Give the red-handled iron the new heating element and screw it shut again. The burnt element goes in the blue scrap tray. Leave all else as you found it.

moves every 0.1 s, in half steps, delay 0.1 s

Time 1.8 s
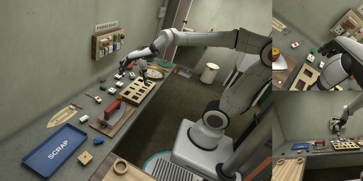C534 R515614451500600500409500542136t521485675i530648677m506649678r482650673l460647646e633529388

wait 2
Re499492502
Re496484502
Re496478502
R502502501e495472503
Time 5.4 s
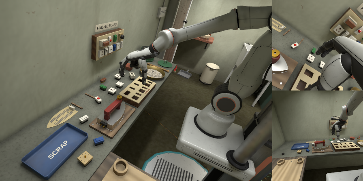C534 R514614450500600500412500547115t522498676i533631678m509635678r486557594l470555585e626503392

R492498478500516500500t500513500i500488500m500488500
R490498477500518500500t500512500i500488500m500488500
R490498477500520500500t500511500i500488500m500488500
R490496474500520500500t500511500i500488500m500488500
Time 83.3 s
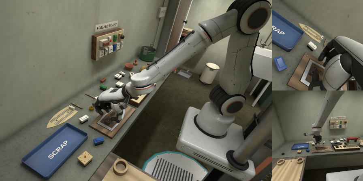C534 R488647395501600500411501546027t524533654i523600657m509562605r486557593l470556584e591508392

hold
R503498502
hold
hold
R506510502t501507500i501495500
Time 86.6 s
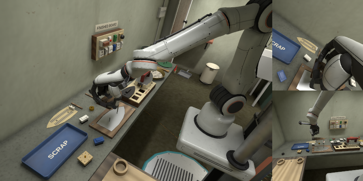C534 R482620388500600500411500545013t524542654i526589657m509564589r486561579l469560572e603505393

R429522426
R430522427
R429522426
R429522428498498503500
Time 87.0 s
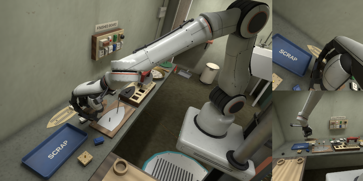C534 R466625371501600500410500545013t524542654i526589657m509564589r486561579l469560572e586511386

R429520428
R431520430
R429522426
R432526428500498503500
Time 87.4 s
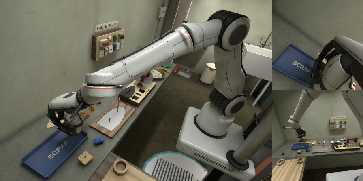C534 R451630355501600500410501544013t524542654i526589657m509564589r486561579l469560572e571520378

R439532436
R450538447498498503500
R468538470
R486532486
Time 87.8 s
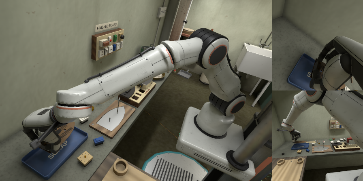C534 R438638340501600500410501543013t524542654i526589657m509564589r486561579l469560572e558534369

R497516498
hold
hold
hold
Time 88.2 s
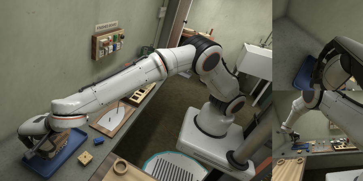C534 R436643338500600499410500543013t524542654i526589657m509564589r486561579l469560572e556538368

R502512501
R503528500
R503542500
R502544501t503519492
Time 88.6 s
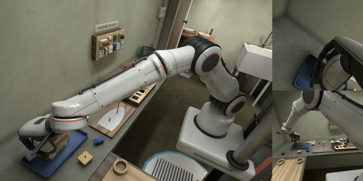C534 R436646338500600499410500543013t524542654i526589657m509564589r486561579l469560572e555539368

R503544502
R502538501
R503524500
R503512500
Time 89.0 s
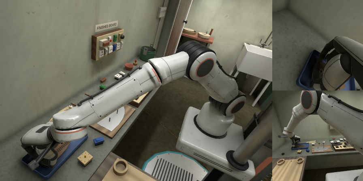C534 R436656338500600499410500543013t525542654i526589657m509564589r486561579l469560572e552543366

hold
hold
hold
Rt502514494i501485493
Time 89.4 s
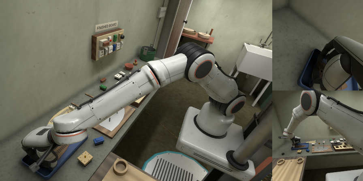C534 R436658338500600499410500543013t525542654i526589657m509564589r486561579l469560572e552544366

Rt501505498i500495498
R502496501t500499500i501500500
R502492501t500499500i501501500
R502476501t500498500i501502500
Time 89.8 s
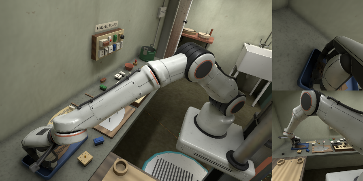C534 R436658338500600499410500543015t525541654i526590657m509564589r486561579l469560572e552544366

R503456502t500498500i500502500
R502430504t499495500i499506500m500499503r500499502l500499502
R504414511t498492500i498509499m500499508r500500505l500500504
R506412531t499494500i498507499m500499508r500499506l500498505
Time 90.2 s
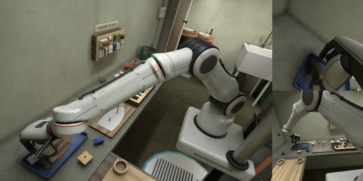C534 R436647339499600499410500543021t525537654i525595657m509563591r486561581l469559573e554540367

R511422554t499497500m500500509r500495506l501497508
R513444580m500499508r500496506
R515470594m500499507r499500505l501500503
R515488604501502498500r500501505l501500502
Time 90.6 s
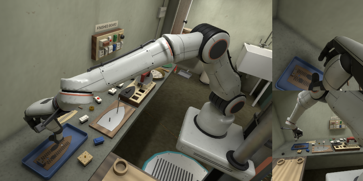C534 R438632355499600499410500543028t523532654i524600656m509562603r486557590l469556582e562528377

R516494605r500500503l501500502
R516498605r500500502
R516498605r500500502l500499501
R518498603l500499501
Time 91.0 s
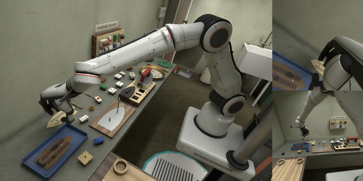C534 R440632375500600499410500543028t523532654i524600656m509562605r486558593l470556584e564524384

R516498605
R516498602
R518504603
R515522596
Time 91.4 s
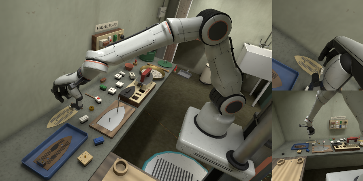C534 R442632397500600499410500543028t523532654i524600656m509562605r486557594l469555585e567521392

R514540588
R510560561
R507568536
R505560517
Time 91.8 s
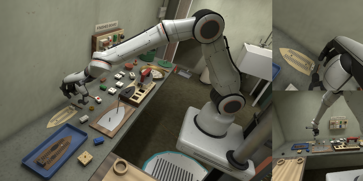C534 R444642413500600499410501543028t523532654i524600656m509562605r486557594l469555585e565522399

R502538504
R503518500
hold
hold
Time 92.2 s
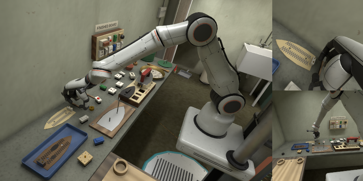C534 R445650414500600499410500543028t523532654i524600656m509562605r486557594l469555585e561526400

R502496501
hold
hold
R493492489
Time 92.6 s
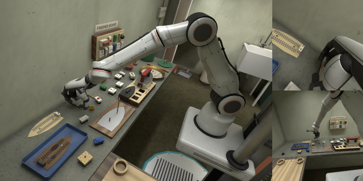C534 R444650414500600499410500543028t523532654i524600656m509562605r486557594l469555585e561526400

R483486479
R472484465
R465490457
R460498453503500500500
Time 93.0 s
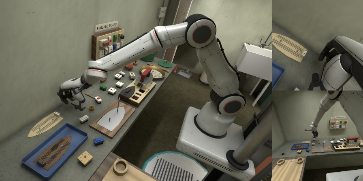C534 R440648409500600499410500543028t523532654i524600656m509562605r486557594l469555585e560527398

R462508457
R474510469
R483508479
R493502489
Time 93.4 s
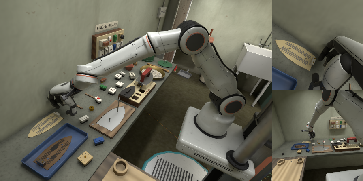C534 R433650400501600501410500544028t523532654i524600656m509562605r486557594l469555585e554532394

hold
hold
hold
hold
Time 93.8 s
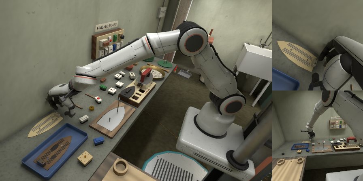C534 R432650399500600501410500543028t523532654i524600656m509562605r486557594l469555585e554533393

Rt501505500i500498500
R499502502t501511500i500492500
R496506502497500500500t501512500i501488500
R496506502t499500500i500499500
R495504503t500502498i500497498m500500499r500500498l501500499
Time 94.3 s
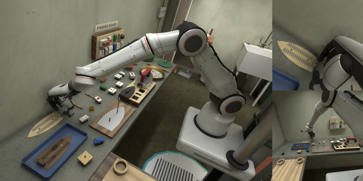C534 R431652399500600500410500544015t524542654i524593656m509562605r486557594l469555585e553534394

R495504503t500497500i500497500m499500501r500499500l501500500
R496506505t501502501i500496501
R499506502t500503501i500497501r500500501
R500506500t500501500i500499500
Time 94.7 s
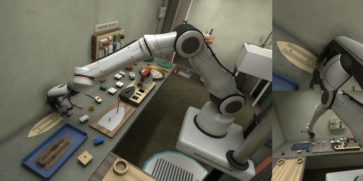C534 R430653400500600499410501543013t524541655i525590657m509561605r486557594l470555584e551536394

R502506501t501508497i502491496m500500497r500501497l500501498
R502506501t500501500i500498500m500501500r499500500l500500501
R502508501t501503499i501496499m500501500r500500499l500500499
R503508500t501509497i501491497m500500497r500501497l500500497
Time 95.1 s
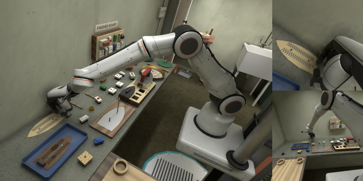C534 R429655400500600499410500544005t525547653i526585655m509561603r486557593l470556583e551537394

R504498501t501515494i502487494m500500495r500500496l501501496
R504496501t501512495r500500496l501501496
Rt501507498i501495498m500500496r500500496l501501497
Rm500500496r500501496l501501497
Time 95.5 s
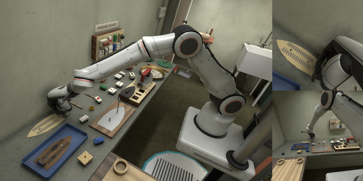C534 R429655400500600499410500543000t525558649i527575651m509562599r486557589l470556580e551537394

Rm500500496r500501496l500501497
Rm500500496r500501496l500501497
R503498500t499487504i498512505m500500509r500499507l501498507
R512498494i498513505l501498508
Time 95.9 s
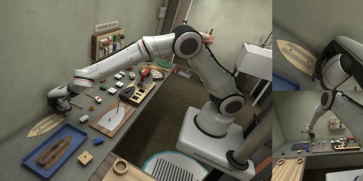C534 R429655400500600499410500543000t526559650i527576651m509562594r486558584l470558576e551537394

R522500489t499488504
R528500487m500501503r499500503
R528502487i499502502l500500501
R530502488i499501501m500500501
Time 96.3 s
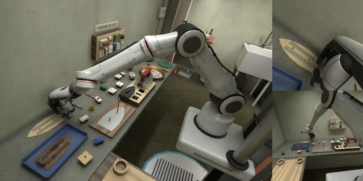C534 R433655398500600500410500543009t525545654i525589656m509562605r486557593l470556584e553535393

R529502490t500501500i499500501
R521502493
Ri500498500
hold
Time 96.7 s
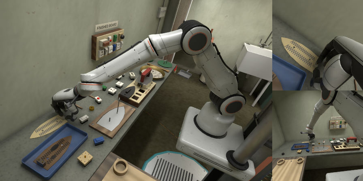C534 R437655396499600500410499543009t524545655i525590657m509562605r486557594l470556585e555532392

Ri500498500
R502496501500500500500t500497500i500501500
R503488500t499491500i498508500
R502480501500504500500t499488500i498513499
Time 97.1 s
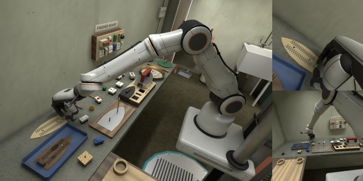C534 R437655396500600500410500543009t524545655i525589657m509562605r486557594l470556585e555531392

R495482503500512500500t499490501i499510499
R487494507500520500500t500495500
R484502508501522498500
R484500508501520498500i500499500
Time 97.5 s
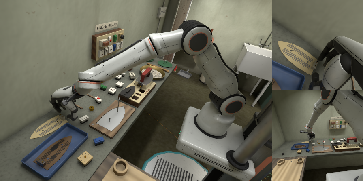C534 R436652397500600500414500551027t523533655i523601656m509562605r486557594l470556585e555532391

R488498506500516500500
R492498504500512500500
R498500503
hold
